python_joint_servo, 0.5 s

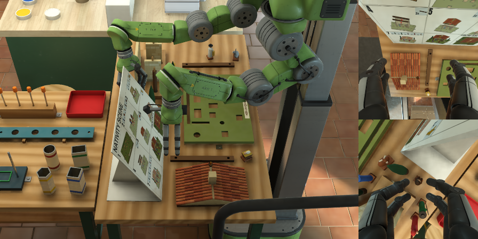R joints -9 22 38 39 145 136 104, 562 -52 101, -19 24 -95, 79 61 0, 34, tips 18 -25 146, 18 25 146, -18 25 146, -18 -25 146. L joints 17 -39 96 61 73 -163 146, 408 299 208, 0 0 -100, 0 -100 0, 126, tips 18 74 147, 18 -74 147, -18 -74 147, -18 74 147. Torso joints 755. Base. Camera 392 1378 1383, -1 -70 -71, -100 0 1
right.servo_j([-0.160, 0.383, 0.657, 0.683, 2.537, 2.366, 1.824])
right.gripper.move(0.034)
right.move_thumb(0.018, -0.025, 0.146)
right.move_index(0.018, 0.025, 0.146)
right.move_middle(-0.018, 0.025, 0.146)
right.move_ring(-0.018, -0.025, 0.146)
left.servo_j([0.300, -0.689, 1.683, 1.063, 1.278, -2.842, 2.548])
left.gripper.move(0.126)
left.move_thumb(0.018, 0.074, 0.147)
left.move_index(0.018, -0.074, 0.147)
left.move_middle(-0.018, -0.074, 0.147)
left.move_ring(-0.018, 0.074, 0.147)
torso.move(0.755)
base.move(0.000, 0.000, 0.000)

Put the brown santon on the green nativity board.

right.servo_j([-0.154, 0.434, 0.574, 0.653, 2.581, 2.294, 1.816])
